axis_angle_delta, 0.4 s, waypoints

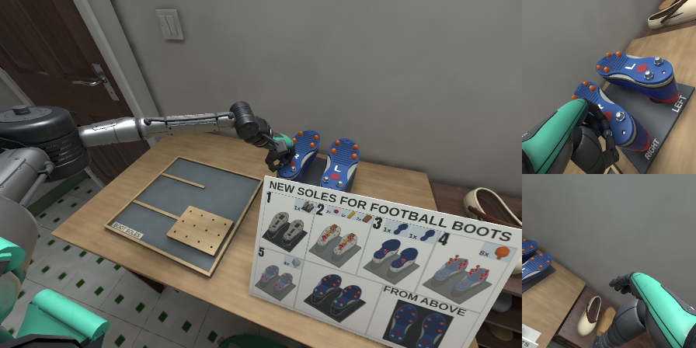R 481 -334 551, 0 0 -100, 100 0 0, 96, tips 15 -12 123, 21 106 124, 4 106 125, -13 107 122, -28 104 102. L 564 140 133, 0 0 -100, -85 52 0, 3, tips 18 -33 107, 18 -60 108, 6 -44 67, -9 -40 59, -21 -40 54. Base. Head 20 39. Camera 128 30 554, 66 27 -71, 34 -94 -4

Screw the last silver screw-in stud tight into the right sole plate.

right position: 0.0 -0.1 0.0; rotation: -0.28 -0.88 -0.39 0.2
left position: 0.0 -0.2 0.0; rotation: -0.01 0.00 -1.00 34.7; gripper: 0.0; thumb: 0.2 -2.1 -1.3; index: 0.5 2.1 -1.4; middle: 0.0 0.0 -0.3; ring: -0.1 -0.1 -0.2; little: 0.0 -0.1 -0.2
base: 0.0 0.0 0.0
